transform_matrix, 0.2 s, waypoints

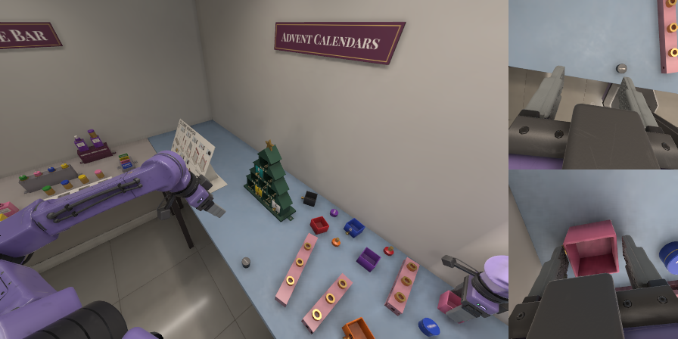R 538 -476 885, 0 0 -100, -91 41 0, 72. L 438 296 1121, 40 -23 -89, -50 -86 0, 72. Base. Camera 130 33 1569, 72 30 -62, 38 -93 0
right matrix: -0.407 -0.913 -0.004 0.538 -0.913 0.407 -0.005 -0.476 0.006 0.002 -1.000 0.885; gripper: 0.072
left matrix: 0.764 -0.503 0.404 0.438 -0.447 -0.864 -0.231 0.296 0.465 -0.004 -0.885 1.121; gripper: 0.072
base: 0.000 0.000 0.000

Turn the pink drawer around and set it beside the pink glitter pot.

right matrix: -0.407 -0.913 -0.004 0.537 -0.913 0.407 -0.005 -0.476 0.006 0.002 -1.000 0.885; gripper: 0.052
